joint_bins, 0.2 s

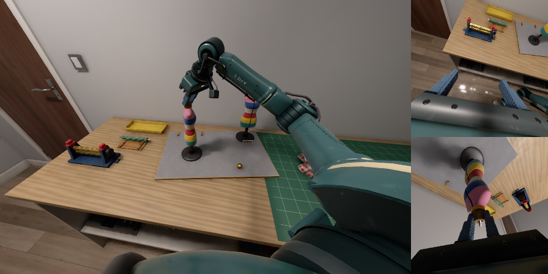R joints 80 42 -53 90 -109 89 16, 597 -220 303, 50 21 -84, -40 92 -1, 22. L joints 132 93 -109 100 -71 78 -24, 442 446 313, 52 -36 -78, -56 -83 1, 92. Torso joints 404. Base. Head -28 38. Camera 106 -40 525, 70 -37 -61, -47 -89 0

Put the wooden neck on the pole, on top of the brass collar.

128 128 128 128 128 128 128 81 128 128 128 128 128 128 128 214 128 128 128 128 128 128
